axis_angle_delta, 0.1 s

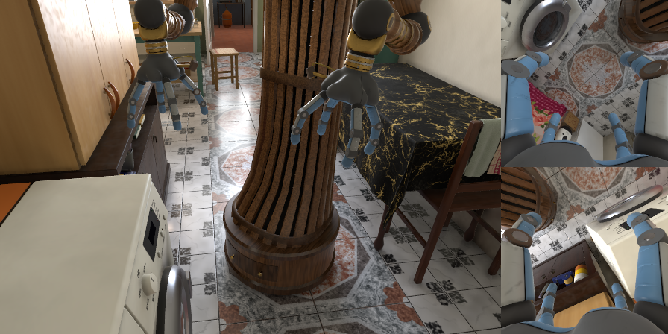R 577 -59 985, 5 13 -99, 88 -47 -2, 195, tips 0 -110 179, 109 0 179, 0 109 179, -109 0 179. L 467 420 998, 19 -9 -98, -72 -69 -7, 172, tips 0 96 179, 96 0 179, 0 -95 179, -95 0 179. Camera 1174 709 1373, -68 -52 -52, -61 79 0

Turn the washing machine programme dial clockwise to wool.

right position: -0.4 0.0 0.0; rotation: 0.37 -0.75 0.55 0.1
left position: 3.2 -2.6 -0.5; rotation: -0.68 -0.45 0.58 8.6; gripper: 15.7; thumb: 0.0 -0.5 0.0; index: -1.1 0.0 0.0; middle: 0.0 1.1 0.0; ring: 1.1 0.0 0.0
